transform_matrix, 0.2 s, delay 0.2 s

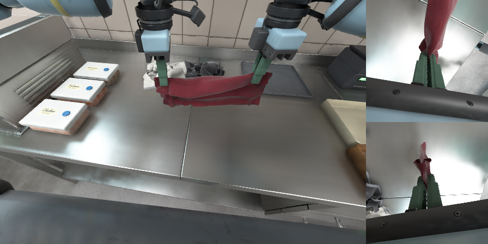R 533 -158 178, -4 0 -100, -99 -15 4, 4. L 499 89 177, -5 -1 -100, -99 -14 5, 3. Base. Head 6 53. Camera 199 7 393, 60 6 -79, 10 -100 0
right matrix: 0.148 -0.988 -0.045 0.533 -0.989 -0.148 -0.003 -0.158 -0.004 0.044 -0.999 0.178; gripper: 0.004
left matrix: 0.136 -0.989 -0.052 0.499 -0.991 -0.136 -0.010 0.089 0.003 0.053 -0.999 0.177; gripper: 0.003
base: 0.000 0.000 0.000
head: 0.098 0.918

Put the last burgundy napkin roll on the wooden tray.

right matrix: 0.309 -0.950 -0.041 0.534 -0.951 -0.309 -0.018 -0.238 0.004 0.045 -0.999 0.179; gripper: 0.000
left matrix: 0.289 -0.956 -0.050 0.461 -0.957 -0.289 -0.023 -0.002 0.008 0.054 -0.999 0.179; gripper: 0.000
head: 0.096 0.918
